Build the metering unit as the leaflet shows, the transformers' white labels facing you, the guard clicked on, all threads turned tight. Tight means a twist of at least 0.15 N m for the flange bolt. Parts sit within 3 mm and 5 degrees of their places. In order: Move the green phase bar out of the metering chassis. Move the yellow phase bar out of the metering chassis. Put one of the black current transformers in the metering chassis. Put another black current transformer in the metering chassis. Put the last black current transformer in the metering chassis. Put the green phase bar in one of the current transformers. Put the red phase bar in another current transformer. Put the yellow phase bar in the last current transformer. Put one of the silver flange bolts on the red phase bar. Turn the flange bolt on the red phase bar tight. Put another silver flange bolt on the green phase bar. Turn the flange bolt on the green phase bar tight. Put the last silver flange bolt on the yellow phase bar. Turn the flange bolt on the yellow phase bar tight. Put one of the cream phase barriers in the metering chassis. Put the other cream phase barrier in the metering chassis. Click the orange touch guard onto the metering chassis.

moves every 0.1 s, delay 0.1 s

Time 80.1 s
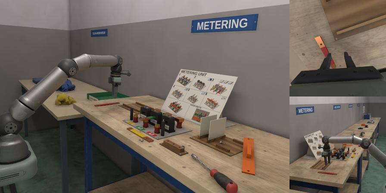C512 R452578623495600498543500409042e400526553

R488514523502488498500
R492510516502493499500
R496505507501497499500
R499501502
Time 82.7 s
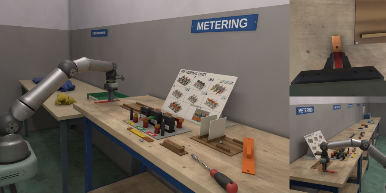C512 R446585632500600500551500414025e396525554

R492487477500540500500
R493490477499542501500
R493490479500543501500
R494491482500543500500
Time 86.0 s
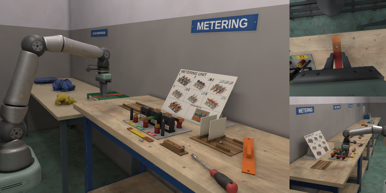C512 R448566567501600499442501582025e383499503

B499435500
B501433500
B501432500
B500432500
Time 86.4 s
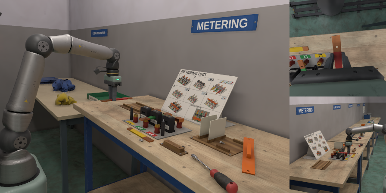C512 R465566543501600499442501582025e400499479

B500432500
B500434500
B500437500
B500441500
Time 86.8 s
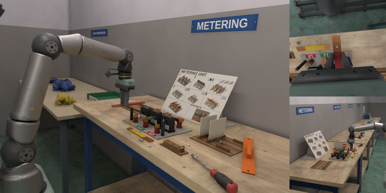C512 R482566518501600499442501582025e417499455

B500446500
B500452500
B500459500
B500466500
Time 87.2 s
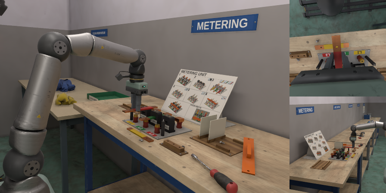C512 R494566501501600499442501582025e427499441

B500474500
B500482500
B500490500
hold
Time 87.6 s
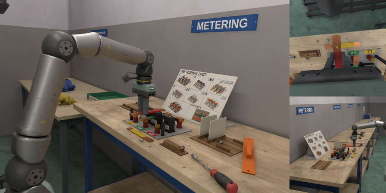C512 R501566491501600499442501582025e434499431

hold
hold
hold
hold
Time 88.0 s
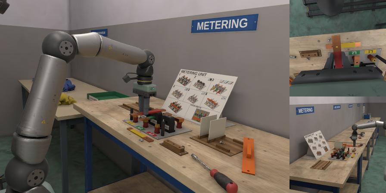C512 R501566491501600499442501582025e435499430

R500508500
R500517499
R500525499
R500528498
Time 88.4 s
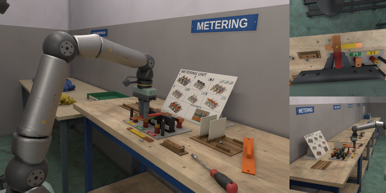C512 R501573491501600499442501582025e435499431

R500524499
R500516499
R500508500
hold
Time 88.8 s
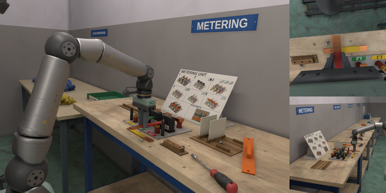C512 R502581490501600499442501582025e436500432

R500499500
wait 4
R499499500
hold
hold
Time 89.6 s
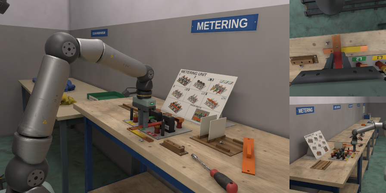C512 R501581490501600499442501582025e436500431

hold
R504499504
R509500507501499501500
R514501510
R517500512
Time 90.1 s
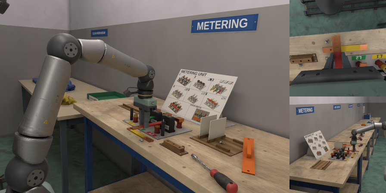C512 R504581492500600500441500581025e439501434

R520499515
R523499516
R522500516
R519500514
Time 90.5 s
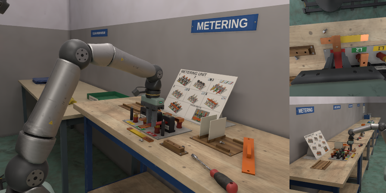C512 R513581499499600500441500581025e447506442

R516500512500500499500
R514500510
R512500509
R511499507
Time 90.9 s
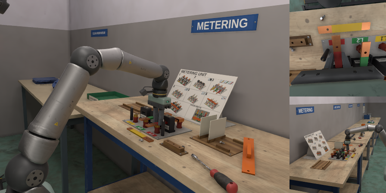C512 R520581504500600500441500581025e452511446

R510499507
R509500506
R505500504
hold
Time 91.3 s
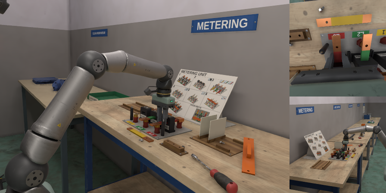C512 R524582507500600500441500581025e455513449

hold
R500500501500500500510
R500500501500500500508
hold
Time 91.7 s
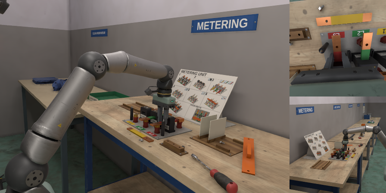C512 R524581507500600500442500581035e456513449

hold
hold
hold
R500491500
R500481500501497499500
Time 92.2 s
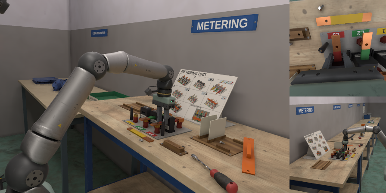C512 R524581507500600500442500581033e455513449

R499470498504486495500
R495465494509474492500
R484474484513464490500
R474490475516458490509
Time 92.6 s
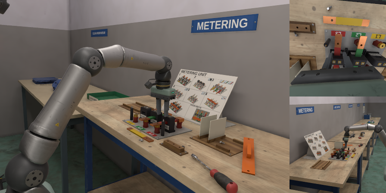C512 R522568505507599510421499562033e447505437

R470499474518456493500
R472503477518457496500
R476511482519458499500
R478517485518459502500
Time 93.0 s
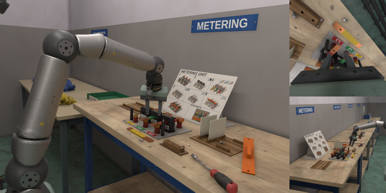C512 R510568494500592540400500501042e436498421

R484524490516462504500
R489529494514467505500
R493527497510476505500
R496521499505486503500
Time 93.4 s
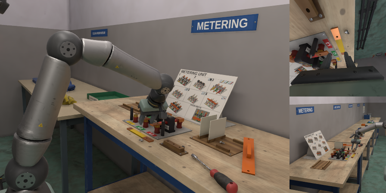C512 R504578491472581552411500454042e444500421

R498512500502493501500
R500505500
hold
hold
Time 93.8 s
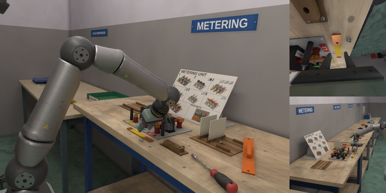C512 R503584490463577552419500442042e451502422

R500501500
R498506502
R497511503
R496512504
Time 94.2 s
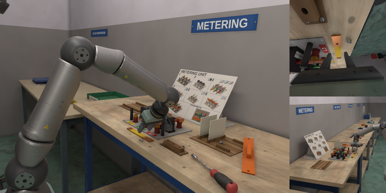C512 R502586491463577552419500442042e451503423

R497511503
R498510503
R498508502
R499505501
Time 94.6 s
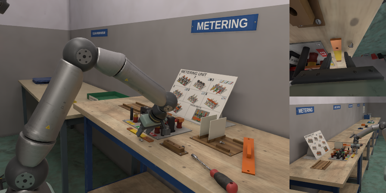C512 R501591492463577552419500442042e452503423

hold
hold
R500499500500500501460
hold
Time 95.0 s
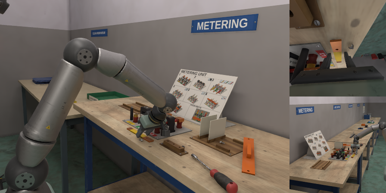C512 R501591492462577552419499442033e453503424

hold
hold
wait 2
R500491500
R499482501501501499500
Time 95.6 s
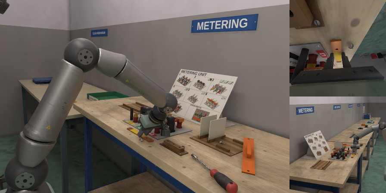C512 R501590492462577552419499442025e452503423

R496472506501506499500
R492466513500512501500
R486464522500522501500
R482467530500532500500
